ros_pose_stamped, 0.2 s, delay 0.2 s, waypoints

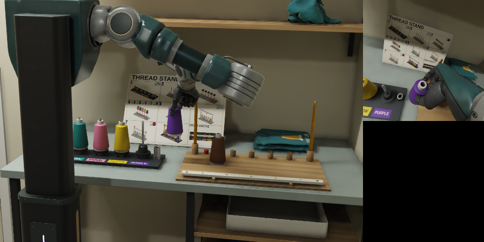R 435 -250 199, 8 34 -94, 97 -23 0, 25, tips 15 17 124, 15 70 125, 7 45 63, -10 42 56, -22 42 51. Base. Camera -1196 -501 602, 96 14 -26, 15 -99 2
pose: {position: {x: 0.4350, y: -0.2497, z: 0.1989}, orientation: {x: -0.772, y: -0.611, z: -0.139, w: 0.109}}
gripper: {position: 0.0249}
thumb: {thumb_x: 0.0153, thumb_y: 0.0175, thumb_z: 0.1242}
index: {index_x: 0.0147, index_y: 0.0703, index_z: 0.1252}
middle: {middle_x: 0.0067, middle_y: 0.0445, middle_z: 0.0630}
ring: {ring_x: -0.0102, ring_y: 0.0423, ring_z: 0.0560}
little: {little_x: -0.0219, little_y: 0.0417, little_z: 0.0509}
base: {forward: 0.0000, left: 0.0000, turn_left: 0.000}

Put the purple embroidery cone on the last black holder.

pose: {position: {x: 0.4360, y: -0.1839, z: 0.2580}, orientation: {x: -0.679, y: -0.712, z: -0.123, w: 0.129}}
gripper: {position: 0.0097}
thumb: {thumb_x: 0.0162, thumb_y: 0.0323, thumb_z: 0.1219}
index: {index_x: 0.0171, index_y: 0.0576, index_z: 0.1225}
middle: {middle_x: 0.0067, middle_y: 0.0446, middle_z: 0.0630}
ring: {ring_x: -0.0096, ring_y: 0.0413, ring_z: 0.0570}
little: {little_x: -0.0216, little_y: 0.0421, little_z: 0.0505}
base: {forward: -0.0001, left: -0.0010, turn_left: 0.000}
